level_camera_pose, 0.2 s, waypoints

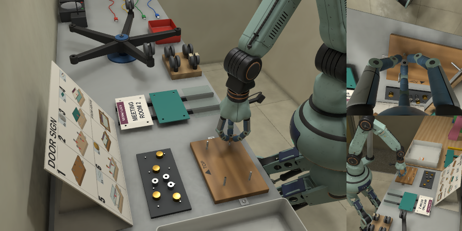R 186 665 712, 1 100 1, -5 1 -100, 13, tips 0 -14 146, 13 7 146, -13 7 145. Base. Camera 724, 1 64 77, 100 -1 0
R546666428501600501495501400013t500500500i500500500m500500500 B500500500

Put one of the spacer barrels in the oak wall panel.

R546671428501600501495501400000t500506497i494495497m506496497
